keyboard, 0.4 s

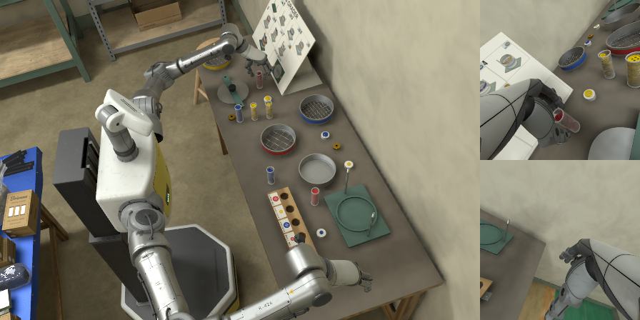R 146 1294 487, 0 100 0, 99 0 10, 104, tips 9 -10 133, 25 112 135, 7 113 135, -11 113 131. L -73 1525 1529, 1 100 0, -98 1 19, 40, tips 14 -23 134, 26 -79 135, 7 -79 135, -11 -43 71. Base. Camera 1597, -8 81 58, 99 10 0

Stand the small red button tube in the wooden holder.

L> d1 j1 x12 thumb 0 -2 0 index 0 4 0 middle 0 3 0
